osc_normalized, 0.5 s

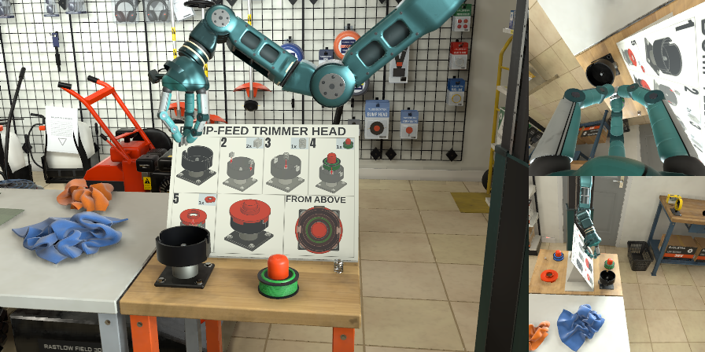R 638 -50 1118, 7 14 -99, -92 -37 -12, 8, tips 0 -14 152, 9 5 151, -11 6 152. Base. Camera 562 1108 1385, -7 -95 -30, -100 8 -2

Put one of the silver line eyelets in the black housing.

[0.297, 0.456, -0.550, 0.017, 0.003, -0.062, 1.00, 0.000, 0.000, 0.000, 0.000, 0.000, 0.000, 0.000, 0.000, 0.000, 0.000, 0.000, 0.000]
